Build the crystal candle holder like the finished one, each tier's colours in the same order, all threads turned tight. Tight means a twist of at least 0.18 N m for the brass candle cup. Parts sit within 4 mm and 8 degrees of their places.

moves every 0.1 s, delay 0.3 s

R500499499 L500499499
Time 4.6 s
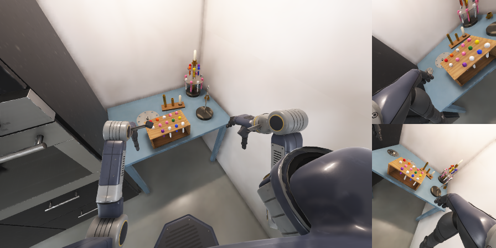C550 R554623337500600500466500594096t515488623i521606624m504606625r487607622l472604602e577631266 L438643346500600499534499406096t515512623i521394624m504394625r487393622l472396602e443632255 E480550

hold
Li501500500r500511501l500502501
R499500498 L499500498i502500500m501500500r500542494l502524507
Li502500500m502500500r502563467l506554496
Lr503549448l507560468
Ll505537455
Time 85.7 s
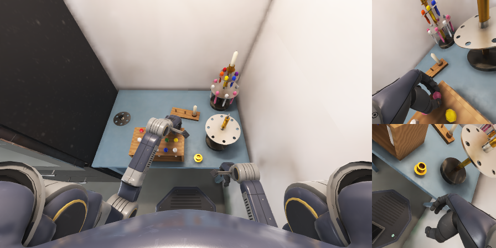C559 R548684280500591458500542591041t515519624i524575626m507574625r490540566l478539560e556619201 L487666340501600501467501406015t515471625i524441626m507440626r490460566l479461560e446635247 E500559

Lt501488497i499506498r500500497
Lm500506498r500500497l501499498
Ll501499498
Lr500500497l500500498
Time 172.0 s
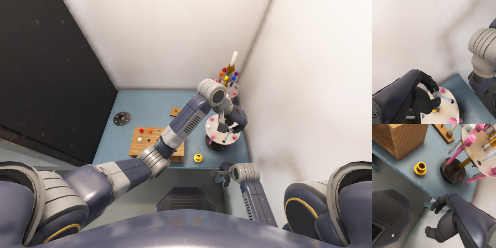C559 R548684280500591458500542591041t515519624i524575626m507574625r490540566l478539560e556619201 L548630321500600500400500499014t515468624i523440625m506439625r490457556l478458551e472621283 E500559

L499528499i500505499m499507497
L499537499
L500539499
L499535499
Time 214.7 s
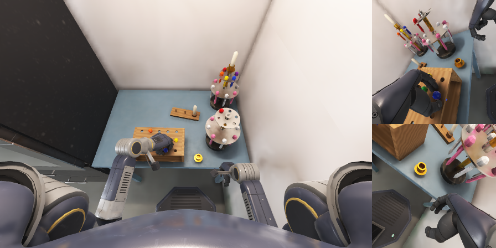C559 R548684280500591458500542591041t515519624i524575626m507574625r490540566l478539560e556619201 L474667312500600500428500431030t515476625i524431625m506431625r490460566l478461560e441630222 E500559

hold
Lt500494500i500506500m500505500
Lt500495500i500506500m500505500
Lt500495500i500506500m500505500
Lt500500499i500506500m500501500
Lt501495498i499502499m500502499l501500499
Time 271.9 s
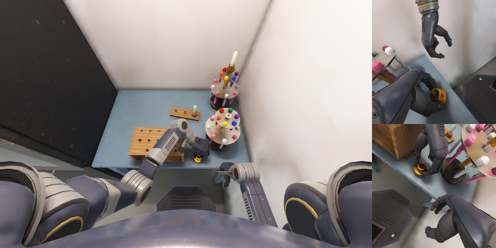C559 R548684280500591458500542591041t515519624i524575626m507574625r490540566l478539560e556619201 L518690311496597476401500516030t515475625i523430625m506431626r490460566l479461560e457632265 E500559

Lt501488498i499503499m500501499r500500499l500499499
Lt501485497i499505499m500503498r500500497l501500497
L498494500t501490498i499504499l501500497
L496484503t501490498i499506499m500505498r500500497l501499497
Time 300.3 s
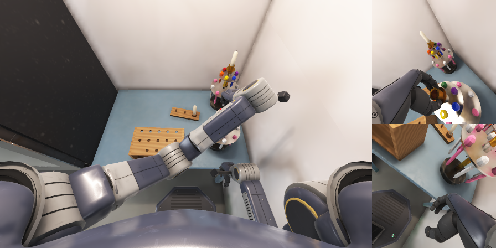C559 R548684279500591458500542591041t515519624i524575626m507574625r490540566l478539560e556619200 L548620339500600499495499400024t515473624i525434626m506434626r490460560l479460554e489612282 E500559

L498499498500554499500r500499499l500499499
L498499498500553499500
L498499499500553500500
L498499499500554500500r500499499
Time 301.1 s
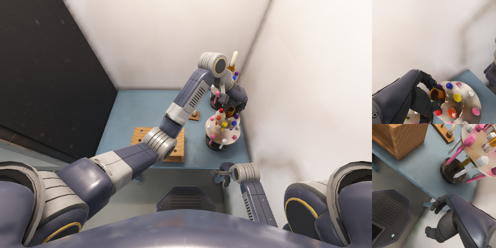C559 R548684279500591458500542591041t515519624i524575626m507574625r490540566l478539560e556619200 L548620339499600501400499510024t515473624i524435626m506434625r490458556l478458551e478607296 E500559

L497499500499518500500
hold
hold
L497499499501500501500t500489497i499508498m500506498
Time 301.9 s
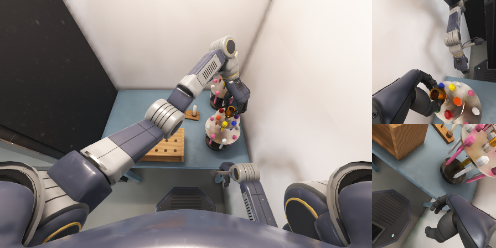C559 R548684279500591458500542591041t515519624i524575626m507574625r490540566l478539560e556619200 L548620339500600500431500572024t515473624i524434626m506434625r490458556l478458551e484587306 E500559

L498499498500454500500t501504500i499496500m500497500e490540476
L499499498500449500500t500504500i499494499m500495499r500502503l500501501
L500499498500447500500m500496499r500502506l501503503
L501499498500447500500i500498500m500498500r500502506l501503504
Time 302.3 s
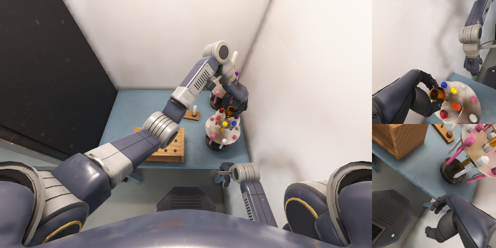C559 R548684279500591458500542591041t515519624i524575626m507574625r490540566l478539560e556619200 L548620339500600500408500540030t515476624i525431626m506431626r490458556l478458551e480600301 E500559

L501499497500447500500r500500503l501501505
L500499498500447500500r500500502l500500504
L500499498500447500500r500500502
L501499498499447500500l500500502
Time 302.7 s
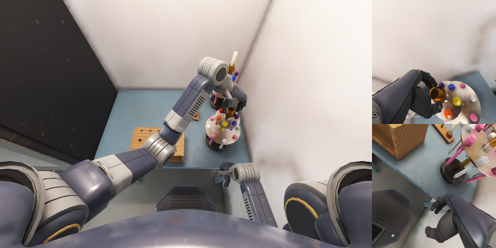C559 R548684279500591458500542591041t515519624i524575626m507574625r490540566l478539560e556619200 L548620339500600500407500463039t515479624i524426625m506426625r490460561l479461554e477614290 E500559

L501500499499446500500r500500502
L500500500500446501500r500500502
L500499500500446501500
L500498499500453501500
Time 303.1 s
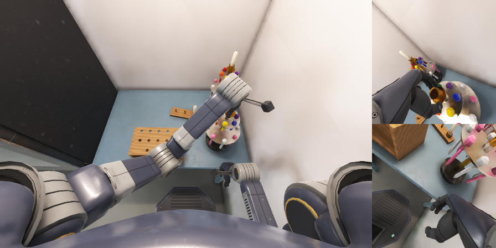C559 R548684280500591458500542591041t515519624i524575626m507574625r490540566l478539560e556619201 L548620339501600499462500408039t515480624i524426625m506426626r490460564l478461558e483615283 E500559

L499499498500473501500
hold
L498499499
hold
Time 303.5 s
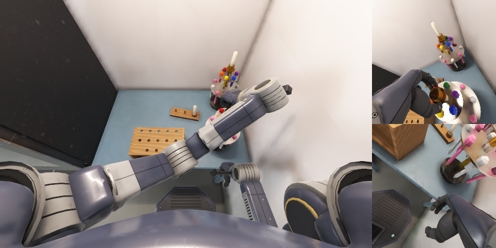C559 R548684280500591458500542591041t515519624i524575626m507574625r490540566l478539560e556619201 L548620339500600500537500407039t515480624i524426625m506426626r490460566l479461559e496605282 E500559

Lt500496500i500505500m500506500
hold
Li500506500m500506500
Lt500497501i500506500m500506500
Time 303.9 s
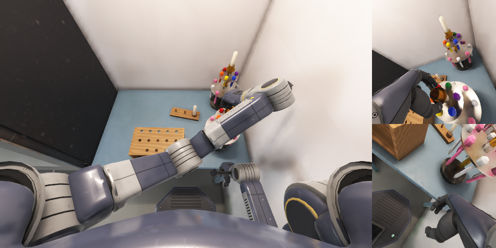C559 R548684280500591458500542591041t515519624i524575626m507574625r490540566l478539560e556619201 L548620339500600500544500410039t515480624i524426625m506426626r490460566l479461559e498603282 E500559

Lt500497501i500506500m500503500
Lt500496500i500500499m500500499
Lt500495499i499503499m500503499
Lt500490497i499506498m500506498r500500498l500500498
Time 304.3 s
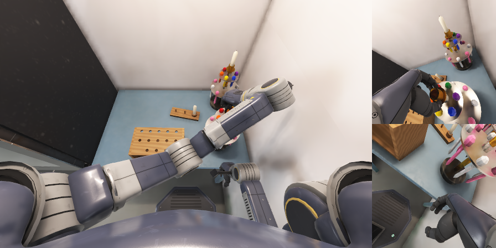C559 R548684280500591458500542591041t515519624i524575626m507574625r490540566l478539560e556619201 L548620339500600500544500410028t515476624i524432626m506433626r490460566l479461559e498603282 E500559

Lt501486496i499510498m500509497r500500497l501500497
hold
L499499498500506500500r500500497l501499498
L499499498500527499500i498508498r500500497l500500498
L499499498500545499500l500500498
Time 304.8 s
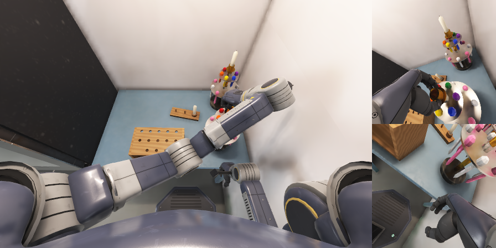C559 R548684280500591458500542591041t515519624i524575626m507574625r490540566l478539560e556619200 L548620339500600500544500410025t515473624i524434625m507434626r490460564l479461557e498603282 E500559

L499499498501552500500r500500497l500500498
L499499498501554500500
L499499498500554500500r500499497l500499498
L499499498500553500500
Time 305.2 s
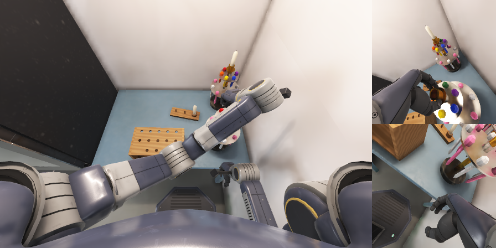C559 R548684280500591458500542591041t515519624i524575626m507574625r490540566l478539560e556619200 L548620339500600499509499400025t516473624i524434626m507434625r491460561l479460555e491610282 E500559

L498499498500553500500
L498499498500554499500r499499499l500499499
L498499498500554499500
L498499499499553500500
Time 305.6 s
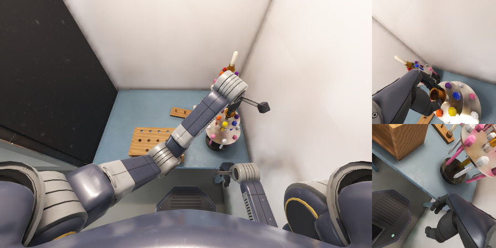C559 R548684279500591458500542591041t515519624i524575626m507574625r490540566l478539560e556619200 L548620339499600500435499424025t516473624i524434626m506434625r491459557l479459552e480616285 E500559

L498499499499553500500r500498499
L498499499500552500500
L498499500500548500500
L498499500500544500500
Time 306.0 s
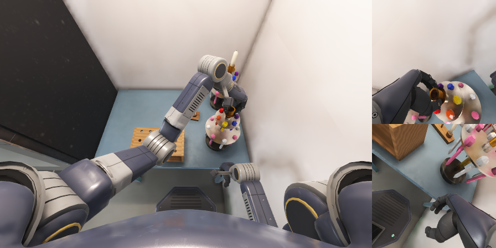C559 R548684279500591458500542591041t515519624i524575626m507574625r490540566l478539560e556619200 L548620339499600500400499495025t516473624i524434626m506434625r490459557l478458551e478609294 E500559

L498499499500530500500
L497499499500513500500
hold
hold
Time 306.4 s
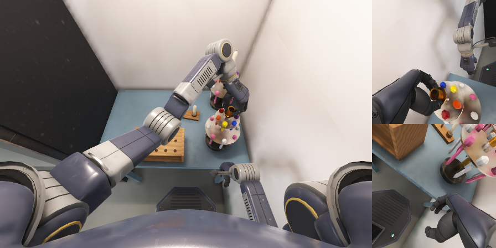C559 R548684279500591458500542591041t515519624i524575626m507574625r490540566l478539560e556619200 L548620339500600500422500563025t516473624i524434626m506434625r490457556l478458551e483592305 E500559

Lt499492498i499505499m500505499
L498499499500498500500t500498500i500501500m500501500
L498499499500484500500t500501500i500499500m500499500
L498499499500469500500t501502500i500498500m500498500
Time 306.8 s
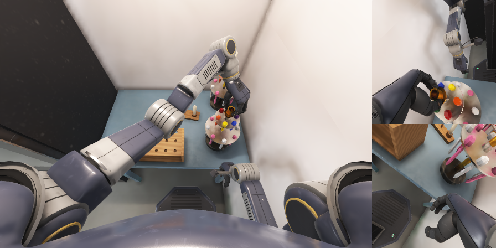C559 R548684279500591458500542591041t515519624i524575626m507574625r490540566l478539560e555619200 L548620339500600500430500572025t516473624i524434626m506434625r490457556l478458551e484587306 E500559

L498499498500460500500t501503500i500497500m500497500
L499500498500454500500t500505500i500495500m500495499r500501501l500500501
L499500498500449500500t499505500i500494500m500493499r500502504e492537473
L500499498500447500500m500495499r500501503l501502505
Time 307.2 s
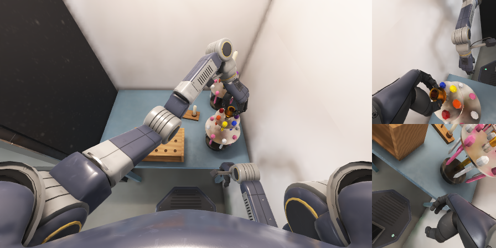C559 R548684279500591458500542591041t515519624i524575626m507574625r490540566l478539560e556619200 L548620339500600500416500554029t516475624i524432626m506432626r490457556l478458551e481595303 E500559

L500498497500447500500m500498500r500501506l500501503
L500499497500447500500m500501500r500501505l501503504
L501499498500447500500i500500499r500500504l501502503
L501499499500447500500r500500502
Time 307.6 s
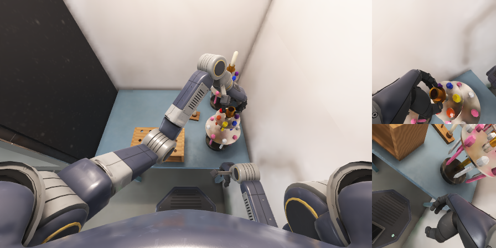C559 R548684279500591458500542591041t515519624i524575626m507574625r490540566l478539560e556619200 L548620339500600500402500482040t515480624i524425626m507425625r490459559l478459553e477611292 E500559

L501499499500447500500r500500502
L500500499499447501500l500499501
L500500499500446501500
L500499499500446501500l500499501
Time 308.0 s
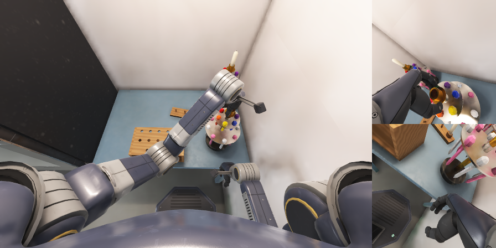C559 R548684280500591458500542591041t515519624i524575626m507574625r490540566l478539560e556619201 L548620339500600500445500417041t515481624i524425625m506426625r490459564l479462558e481616285 E500559

L500499499500453500500
L500499499500473500500l500500501
hold
hold
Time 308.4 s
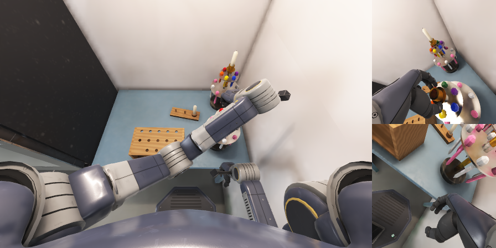C559 R548684280500591458500542591041t515519624i524575626m507574625r490540566l478539560e556619201 L548620339500600500522500402041t515481624i524425625m506426625r490459566l479461559e493608282 E500559

Lt500498500i500501500m500502500
Lt500495500i500504500m500505500
Lm500505500
Lt500495500i500504500m500505500
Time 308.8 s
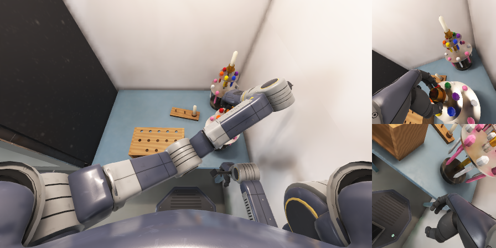C559 R548684280500591458500542591041t515519624i524575626m507574625r490540566l478539560e556619201 L548620339500600500544500410041t515481624i524425625m506426625r490459566l479461560e497603282 E500559

Lt500496500i500504500m500505500
Lt500496500m500502500
Lt499500500i500504501m500499500
hold
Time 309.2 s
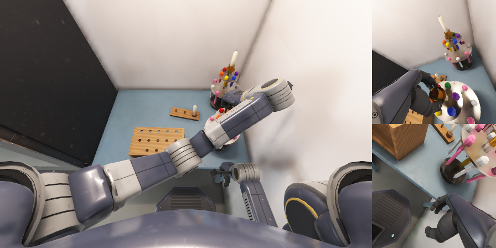C559 R548684280500591458500542591041t515519624i524575626m507574625r490540566l478539560e556619201 L549620339500600500544500410031t515476624i524429625m506431625r490459566l479461560e497603282 E500559

Lt500496499i499500500m500503499
Lt501490498i499502499m500506499r500500498l500500498
Li499503499r500500497l501500497
L498499498500516500500t500490497i500505498m500505498
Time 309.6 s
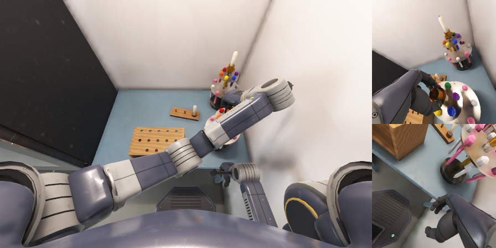C559 R548684280500591458500542591041t515519624i524575626m507574625r490540566l478539560e556619201 L549620339500600500544500410028t515474624i524432626m507432625r490459566l479461560e497603282 E500559

L498499499500538500500t500490498m499506498r500500497l501499497
L498499499500550500500r500500497
L498499498501553500500i499504499l500500498
L498499498501553499500t499490497r500500497l500500498
L499499499500553499500t499488497i499505499m500507498l500500498
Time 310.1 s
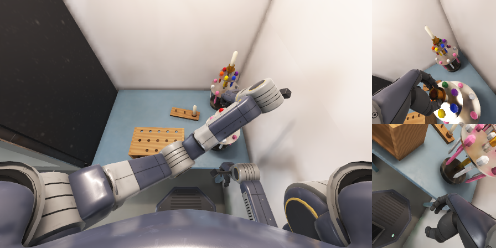C559 R548684280500591458500542591041t515519624i524575626m507574625r490540566l478539560e556619201 L548620339500600499509499400025t516473624i524433625m506433625r490459562l479460556e492608282 E500559

L499499499500554500500t499487496i499506498m501508497r500499497l500499498
L499498499500554500500i499506499l500499498
L499499499500553499500
L499499499500553499500r499499499l500499499
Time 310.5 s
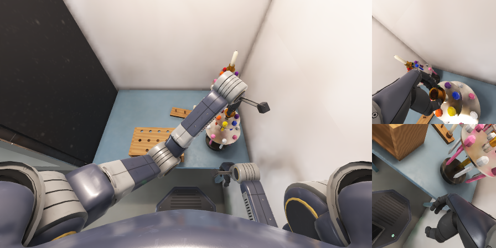C559 R548684280500591458500542591041t515519624i524575626m507574625r490540566l478539560e556619201 L548620339499600499435499424025t516472624i524432625m505433625r491460559l479460553e481616284 E500559

L499499499500554499500
L499499500500554500500
L499499500501550499500r500499499
L499499499501546499500
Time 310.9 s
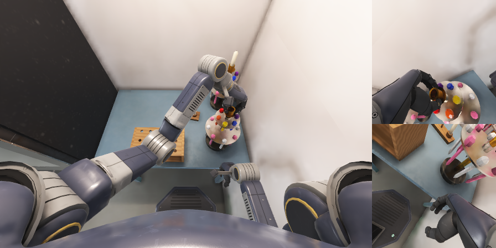C559 R548684279500591458500542591041t515519624i524575626m507574625r490540566l478539560e556619200 L548620339499600500400499495025t516472624i524433625m506433625r490458557l478459551e477611293 E500559

L499499499500538499500
L499499499500521500500
hold
hold
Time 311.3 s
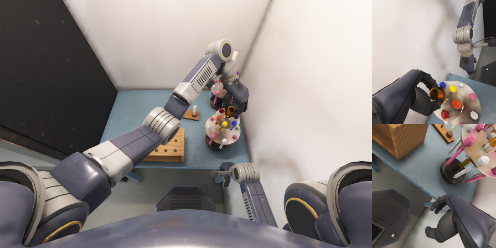C559 R548684279500591458500542591041t515519624i524575626m507574625r490540566l478539560e556619200 L548620339500600500422500563025t516472624i524433625m506433625r490457556l478458551e482594304 E500559

L499499499500500500500t498488497i499505499m500507498
L499499499500498500500t499495499i500502500m500503499
L499499499500485500500t500501500i500499500m500499500
L499499499500470500500t500502500i500498500m500498500
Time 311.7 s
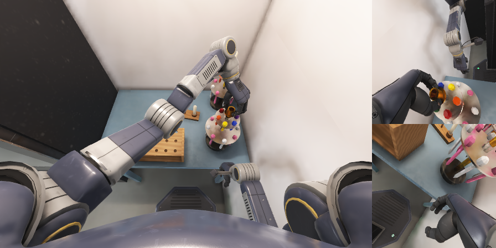C559 R548684279500591458500542591041t515519624i524575626m507574625r490540566l478539560e556619200 L548620339500600500430500572025t516472624i524433625m506433625r490457556l478458551e484587306 E500559

L498499498500461500500t500502500i500497500m500497500
L498499497500454500500t501503500i500496500m500496500
L499499497500449500500t500505500i500496500m500495500r500502502l500501502e491538472
L500499497500447500500t500505500i500497500r500502506l500501503
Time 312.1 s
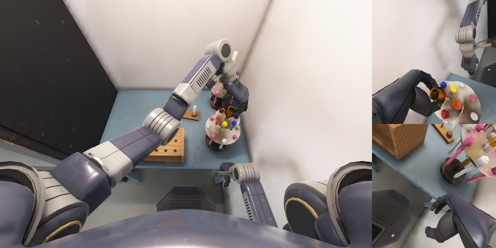C559 R548684279500591458500542591041t515519624i524575626m507574625r490540566l478539560e556619200 L548620339499600500412500547029t515475624i524431625m507431626r490457556l478458551e481595303 E500559

L500499498500447500500r500500505l501503504
L500499498500447500500r500500503l501501505
L500499498500447500500r500500502
L501499498500447500500r500500502l500500503
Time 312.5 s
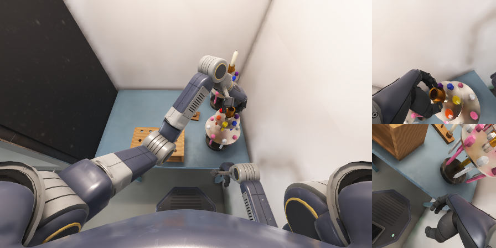C559 R548684279500591458500542591041t515519624i524575626m507574625r490540566l478539560e556619200 L548620339499600500404499473039t515480624i524426625m507426626r490459560l478460554e477611293 E500559

L501499499500446500500r500500502
L501500499500446501500r500500502l500500502
L500500499500447501500r500500502
L500499499500447501500
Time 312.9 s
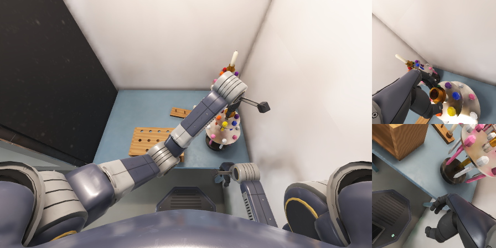C559 R548684280500591458500542591041t515519624i524575626m507574625r490540566l478539560e556619201 L548620339500600499453500412040t515480624i524426625m507426626r490459563l479461558e480616285 E500559

L500499499500453501500r500501501
L499499499500473500500r500501501
L498499499500491500500
hold
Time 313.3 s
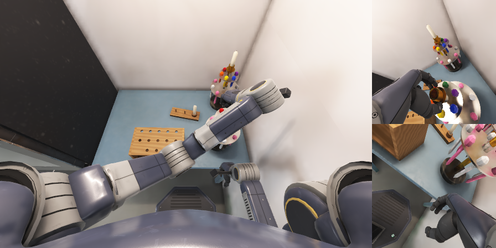C559 R548684280500591458500542591041t515519624i524575626m507574625r490540566l478539560e556619201 L549620339500600500530500405040t515481624i524426625m507426626r490459565l478461560e493608282 E500559

hold
Lt500495500i500505500m500506500
hold
Li500506500m500506500
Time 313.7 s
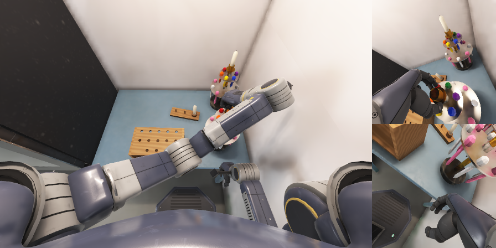C559 R548684280500591458500542591041t515519624i524575626m507574625r490540566l478539560e556619201 L548620339500600500545500411040t515481624i524426625m507426626r490460566l478461560e497603282 E500559

Lt500496500i500506500m500506500
Li500506500m500503500
Lt500499500i500501500m500500499
Lt500496499i499503499m500503498l500500499
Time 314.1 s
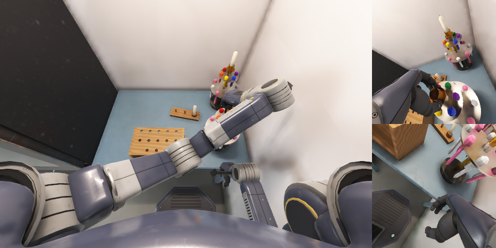C559 R548684280500591458500542591041t515519624i524575626m507574625r490540566l478539560e556619201 L548620339500600500544500410029t515476624i524432626m507432626r490460566l478461560e497603282 E500559

Lt500490498i499505498m499506498r500500497l501500497
L499499498500507500500i499506498
L499499498500527500500r500500497l501499497
L499499498500545500500r500500497l501500498
L498499498500552500500t500491498m500506498r500500497l500500498
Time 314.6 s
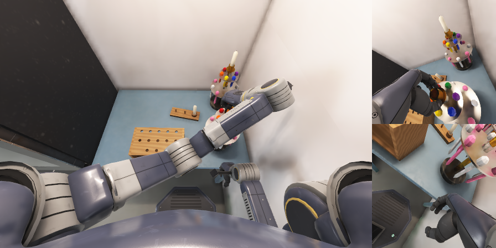C559 R548684280500591458500542591041t515519624i524575626m507574625r490540566l478539560e556619200 L548620339500600500543500410026t516474624i524433625m506433625r490460564l479461558e497603282 E500559

L498499498500554499500t500490498i499507499r500500497l500500498
L499499498500554499500t500488497i499508498m500507498r500500497l500500498
L499499498501553500500l500499498
L498499498501553500500r500499498l500499498
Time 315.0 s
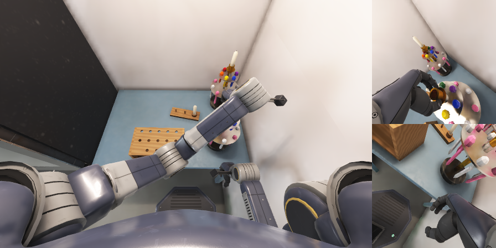C559 R548684279500591458500542591041t515519624i524575626m507574625r490540566l478539560e556619200 L548620339499600499479499402026t516474624i524433625m506433625r490460561l479460555e487612283 E500559

L498499498500553499500m500508497l500499498
L498499499499554499500r500499499
L498499500499554500500
L498499500500553500500r499499499l500499499
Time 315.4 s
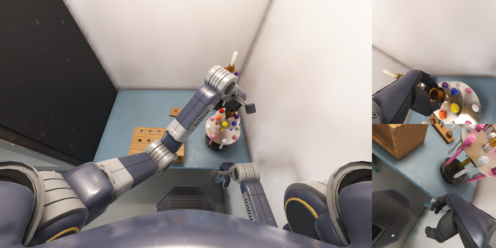C559 R548684279500591458500542591041t515519624i524575626m507574625r490540566l478539560e556619200 L548620339499600500415499447025t515473624i524434625m506433626r491460558l479459552e478615287 E500559

L498499500500552500500
L498499500500548500500
L498499500500544500500t500487496r500498499
L498499500500530500500
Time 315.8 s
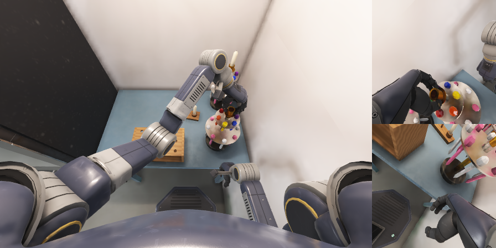C559 R548684279500591458500542591041t515519624i524575626m507574625r490540566l478539560e556619200 L548621339499600501403499525025t516474624i524434625m506434625r490459557l478458551e478606297 E500559

L498499500500513500500
L498499499500503500500
hold
Lt499489497i499507498m500506498
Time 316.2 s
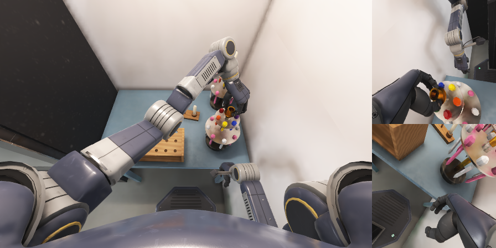C559 R548684279500591458500542591041t515519624i524575626m507574625r490540566l478539560e556619200 L548620339500600500430500571025t516474624i524434625m506434625r490457556l478458551e483588306 E500559

Lt500495499i499503499m500503499
Lt500501500i500499500m500499500
L498499499500489500500t500502500i500498500m500498500
L498499499500473500500t500503500i500497500m500497500
L498499498500463500500t500504500i500496500m500497500
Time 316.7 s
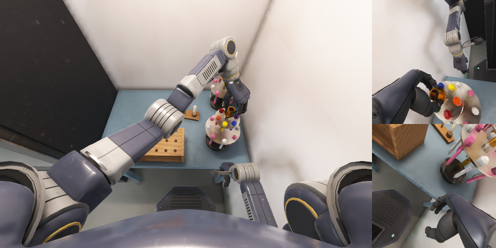C559 R548684280500591458500542591041t515519624i524575626m507574625r490540566l478539560e556619200 L548620339500600500430500572026t516474624i524433625m506433625r490457556l478458551e484587306 E500559

L499499498500456500500t500504500i500494500m500494500r500501502l500501501
L499499498500448500500t500503500r500502506l501502505
L500499497500444500500m500497500r500501504l500502504e494535471
L500499497500443500500r500503504l501502504
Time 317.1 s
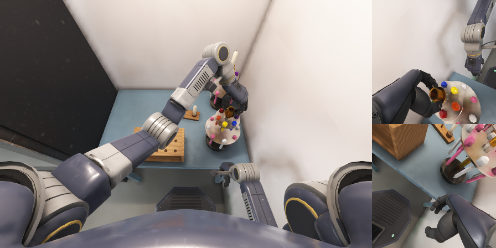C559 R548684279500591458500542591041t515519624i524575626m507574625r490540566l478539560e556619200 L548620339499600500407499537034t516478624i524429625m506429626r490457556l478458551e480599302 E500559

L501499497500442499500t500501501r500502504l501502503
L501499498500442499500
L501499498500443500500l500500502
L501499499500443501500r500500502
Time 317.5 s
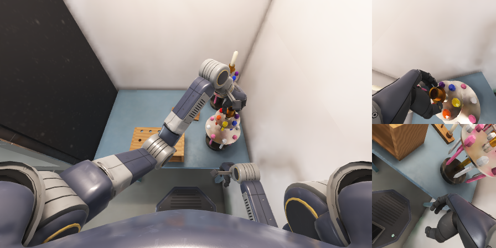C559 R548684280500591458500542591041t515519624i524575626m507574625r490540566l478539560e556619200 L548620339499600500411499454040t516480624i524425625m506425626r490460562l479461556e477613291 E500559

L501499499500442501500
L500499499500442501500r500499501l500499501
L500498499500459501500r500499501
L500498498500483501500
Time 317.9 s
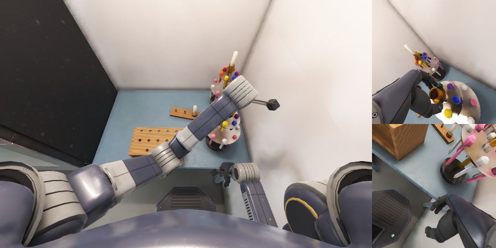C559 R548684280500591458500542591041t515519624i524575626m507574625r490540566l478539560e556619201 L548620339500600499477500403041t515481625i524425625m506425626r490461565l479462558e483615284 E500559

hold
L498499499500500500500
Lt500497500i499502500m500502500
Lt500494500i499505500m500506500
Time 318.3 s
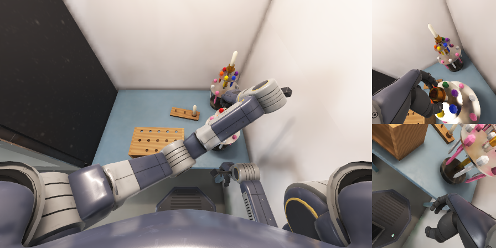C559 R547684280500591458500542591041t515519624i524575626m507574625r490540566l478539560e555619201 L548620339500600500525500403041t515481625i524425625m506425626r490460566l478461559e493607283 E500559

Lt499494500i500505500
Lt499494500i500505500m500506500
Lt500494500i500505500m500506500
Lt500497500i500505500m500501500
